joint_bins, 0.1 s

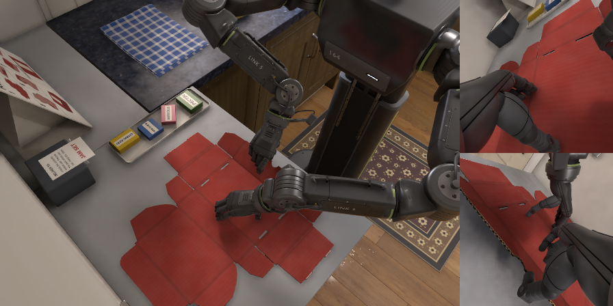R joints 100 25 -122 129 31 -70 109, 431 -19 31, 12 3 -99, 96 26 12, 24, tips 16 15 89, 13 66 91, 6 37 62, -9 34 56, -18 33 50. L joints 75 30 -88 85 79 -45 -2, 569 23 13, 1 -1 -100, -53 85 -2, 80, tips 11 6 103, 18 -86 105, 3 -87 105, -10 -86 102, -24 -85 87. Torso joints 747. Base. Camera 886 275 841, -42 -39 -82, -70 71 2

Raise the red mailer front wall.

129 128 129 127 130 129 127 66 128 128 128 128 128 128 128 128 128 128 128 128 128 128 128 128 128 128 128 128 128 128 205 128 128 128 128 128 128 128 128 128 128 128 128 128 128 128 128 128 128 128
